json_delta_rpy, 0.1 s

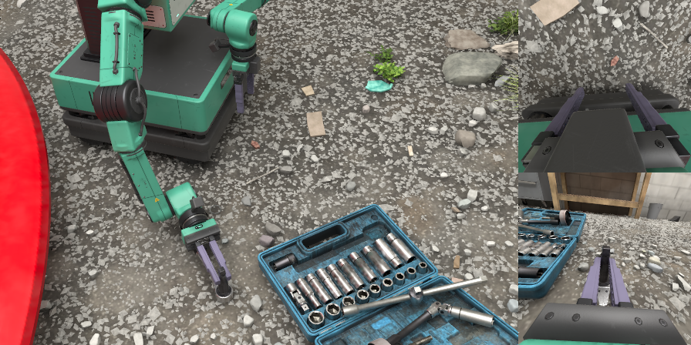R 383 -555 64, 67 -72 -15, -73 -68 0, 15. L 269 -22 137, 0 0 -100, 0 -100 0, 80. Camera 715 -1266 1132, -23 68 -70, 96 29 -2

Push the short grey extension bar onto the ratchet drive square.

{"right": {"position": {"x": 0.4, "y": -0.9, "z": 3.4}, "rotation": {"roll": -0.9, "pitch": -0.4, "yaw": 0.0}, "grip": 0.00}}
